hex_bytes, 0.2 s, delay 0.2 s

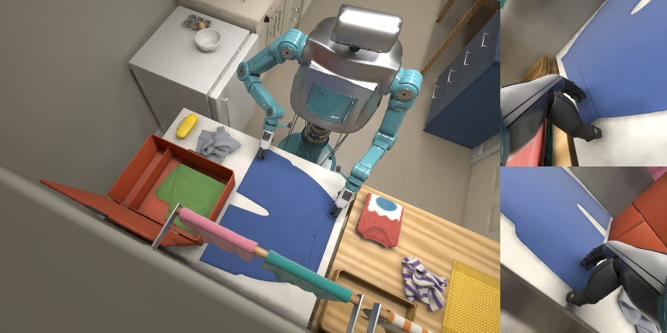R 97 1262 656, -1 100 0, -44 0 -90, 62, tips 15 8 124, 21 85 125, 4 85 125. L 421 1262 370, 0 100 -1, 43 1 90, 69, tips 15 -5 125, 21 -89 126, 4 -89 125. Base. Camera 1278, 1 91 41, 100 -2 0

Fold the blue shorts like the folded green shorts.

8008008008008008007547FE8458008007BC8007FF7BE7FC8008008008008008005D580B7D87F38018598018008487FC800800800
